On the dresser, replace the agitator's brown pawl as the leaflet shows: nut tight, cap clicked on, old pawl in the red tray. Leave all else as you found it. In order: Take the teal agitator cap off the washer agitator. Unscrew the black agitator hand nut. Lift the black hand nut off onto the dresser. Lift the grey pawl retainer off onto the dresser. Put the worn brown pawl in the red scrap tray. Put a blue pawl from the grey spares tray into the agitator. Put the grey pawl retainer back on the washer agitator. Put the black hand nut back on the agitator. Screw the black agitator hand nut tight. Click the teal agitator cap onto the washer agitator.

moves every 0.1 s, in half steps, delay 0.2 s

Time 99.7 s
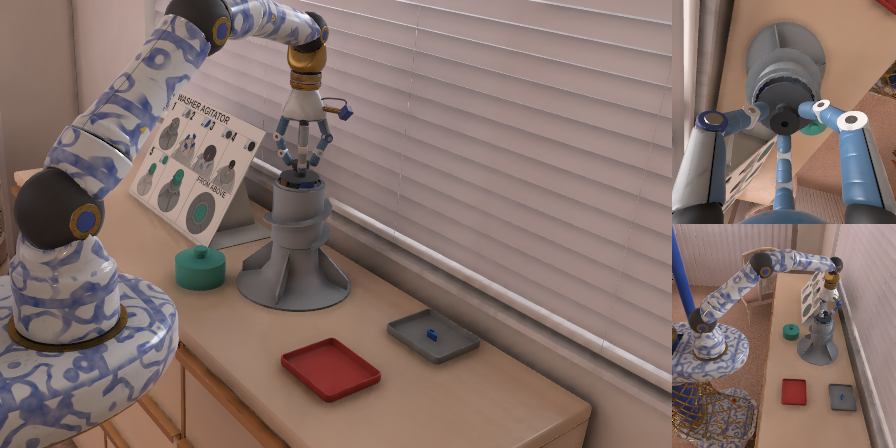C523 R495622602500600500411500455040t500472646i524514646m476514646e456548531

R500498500500612500500e479502514
R500498500500610500500
R498498501501612502500
R500500500501612502500
R500500500500610500500
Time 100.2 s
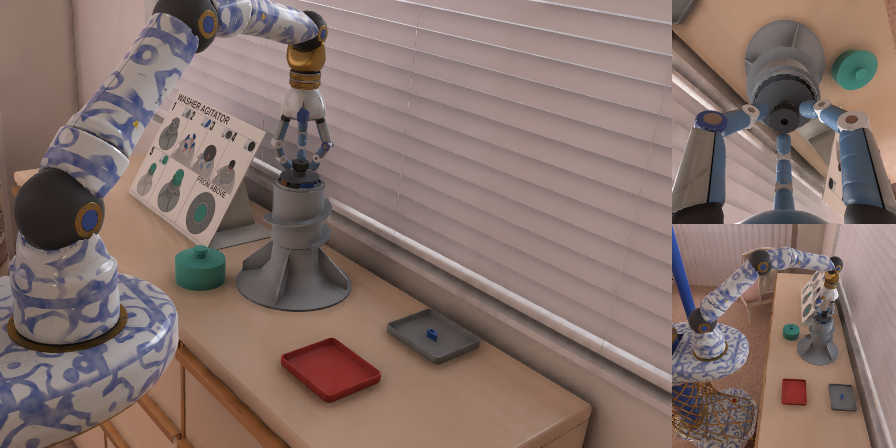C523 R495622602500600500418500557041t500472646i525514647m475514646e451548534

R500500500500610500500
R500500500501610502500
R500500500501610502500e481508515
R500500500500612500500
R500500500500610500500
